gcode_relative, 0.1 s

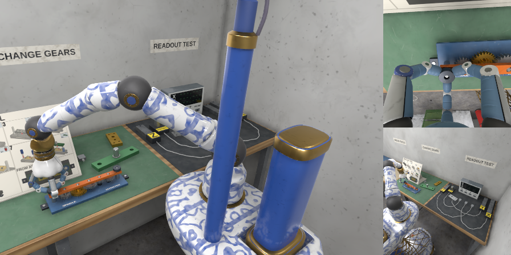R 416 461 52, 0 0 -100, -53 -85 0, 23, tips 0 -20 132, 16 10 132, -17 10 132. Base. Camera -419 560 704, 68 -57 -45, -61 -79 7

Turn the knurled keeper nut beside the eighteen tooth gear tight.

G91 G1 X-0.1 Y0.0 Z-0.4 A0.0 B0.0 C5.5 S10.4
M100 (thumb) 0.0 -3.5 2.0
M100 (index) 4.5 2.0 2.6
M100 (middle) -5.1 3.1 3.1
